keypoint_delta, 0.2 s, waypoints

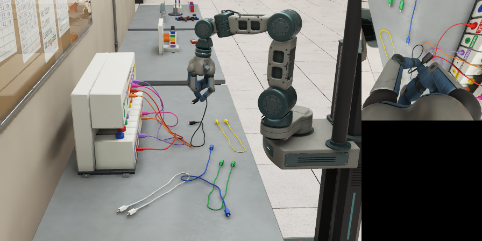R 63 580 1710, -10 99 -1, -79 -8 61, 0, tips 0 -17 155, -23 0 94, 0 -3 147, 16 0 122. Base. Camera 789, 0 37 93, 100 1 0

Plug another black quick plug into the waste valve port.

R494492552490499495488497506t500509495i499500504m500497498r506500490 B500500500
